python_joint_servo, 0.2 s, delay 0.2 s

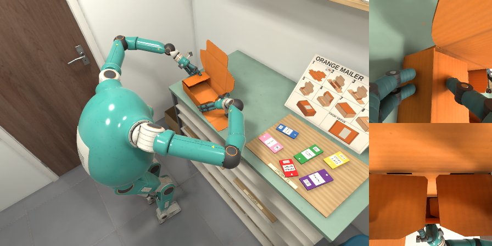R joints 74 69 -52 102 -54 46 30, 519 -79 48, 6 85 -52, -100 6 -3, 126, tips 0 -94 133, 12 89 137, -12 93 134. L joints 96 81 -77 106 -67 31 -52, 580 146 75, 38 -66 -65, -10 -73 68, 41, tips 0 30 146, 12 -28 146, -12 -28 147. Torso joints 410. Base. Camera -58 -838 979, 29 59 -75, 82 -56 -12
right.servo_j([1.292, 1.200, -0.915, 1.774, -0.948, 0.807, 0.528])
right.gripper.move(0.126)
right.move_thumb(0.000, -0.094, 0.133)
right.move_index(0.012, 0.089, 0.137)
right.move_middle(-0.012, 0.093, 0.134)
left.servo_j([1.678, 1.421, -1.342, 1.855, -1.169, 0.548, -0.903])
left.gripper.move(0.041)
left.move_thumb(0.000, 0.030, 0.146)
left.move_index(0.012, -0.028, 0.146)
left.move_middle(-0.012, -0.028, 0.147)
torso.move(0.410)
base.move(0.000, 0.000, 0.000)

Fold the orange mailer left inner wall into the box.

right.servo_j([1.299, 1.197, -0.918, 1.774, -0.951, 0.806, 0.534])
right.move_thumb(0.000, -0.092, 0.135)
right.move_index(0.012, 0.088, 0.138)
right.move_middle(-0.012, 0.091, 0.135)
left.servo_j([1.925, 1.335, -1.528, 1.917, -1.590, 0.742, -0.531])
left.move_thumb(0.000, 0.031, 0.146)
left.move_index(0.012, -0.028, 0.147)
left.move_middle(-0.012, -0.028, 0.146)
base.move(0.000, 0.000, 0.001)
